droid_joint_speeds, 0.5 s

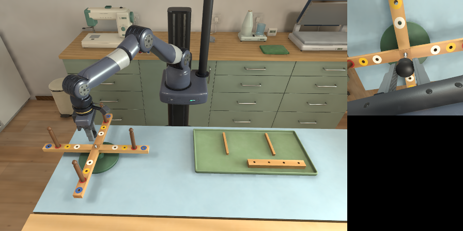R joints 30 61 33 0 86 -128, 611 -325 143, 0 -1 -100, 99 14 0, 32. Torso joints 511. Base. Camera 1226 27 766, -77 -4 -64, -4 100 -1

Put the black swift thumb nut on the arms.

[0.01, 0.06, 0.07, 0.00, -0.13, -0.02, 1.00, 0.000, 0.000, 0.000, 0.000]
